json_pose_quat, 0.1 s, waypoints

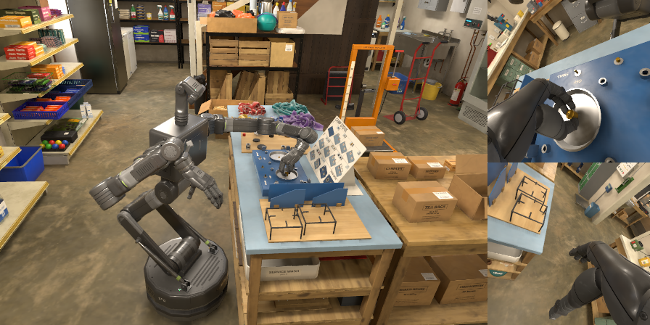R 392 -403 241, 0 0 -100, 99 17 0, 96, tips 15 -12 123, 21 106 124, 4 106 125, -13 107 122, -28 104 102. L 524 192 73, 0 -1 -100, 54 84 -1, 14, tips 17 -32 124, 23 -62 124, 5 -61 124, -10 -42 57, -22 -42 52. Base. Camera 919 -1265 962, -35 80 -49, 91 42 3
{"right": {"position": [0.392, -0.403, 0.241], "rotation": [0.001, -0.645, -0.764, -0.001], "gripper": 0.096, "thumb": [0.015, -0.012, 0.123], "index": [0.021, 0.106, 0.124], "middle": [0.004, 0.106, 0.125], "ring": [-0.013, 0.107, 0.122], "little": [-0.028, 0.104, 0.102]}, "left": {"position": [0.524, 0.192, 0.073], "rotation": [0.000, 0.280, 0.960, -0.003], "gripper": 0.014, "thumb": [0.017, -0.032, 0.124], "index": [0.023, -0.062, 0.124], "middle": [0.005, -0.061, 0.124], "ring": [-0.010, -0.042, 0.057], "little": [-0.022, -0.042, 0.052]}, "base": [0.000, 0.000, 0.000]}

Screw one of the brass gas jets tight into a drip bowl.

{"right": {"rotation": [0.000, -0.645, -0.764, -0.002]}, "left": {"position": [0.524, 0.193, 0.071], "rotation": [-0.001, -0.036, 0.999, 0.001], "gripper": 0.013, "thumb": [0.017, -0.033, 0.123], "little": [-0.021, -0.041, 0.052]}, "base": [-0.001, 0.001, 0.001]}
